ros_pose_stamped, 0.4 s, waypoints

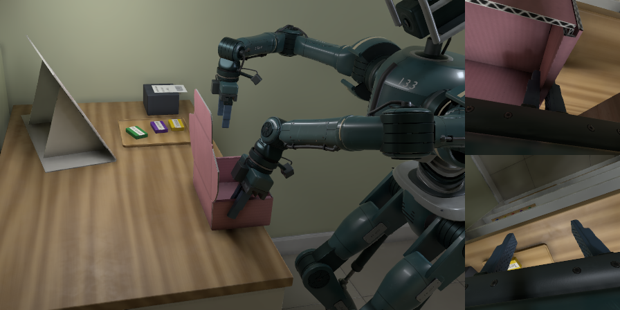R 451 -328 893, 4 -1 -100, 11 99 -1, 85. L 539 111 847, 43 -1 -90, 1 100 0, 9. Base. Camera 838 1043 1464, -27 -86 -44, -96 26 7
right_pose: {position: {x: 0.4506, y: -0.3285, z: 0.8930}, orientation: {x: 0.053, y: 0.998, z: -0.005, w: 0.022}}
right_gripper: {position: 0.0853}
left_pose: {position: {x: 0.5389, y: 0.1110, z: 0.8473}, orientation: {x: 0.002, y: 0.975, z: -0.003, w: 0.220}}
left_gripper: {position: 0.0090}
base: {forward: 0.0000, left: 0.0000, turn_left: 0.000}

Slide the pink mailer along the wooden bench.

right_pose: {position: {x: 0.4460, y: -0.3921, z: 0.8818}, orientation: {x: -0.040, y: 0.999, z: -0.002, w: 0.002}}
left_pose: {position: {x: 0.5396, y: 0.1113, z: 0.8423}, orientation: {x: 0.003, y: 0.976, z: -0.004, w: 0.220}}
left_gripper: {position: 0.0063}
base: {forward: 0.0000, left: -0.0001, turn_left: 0.000}
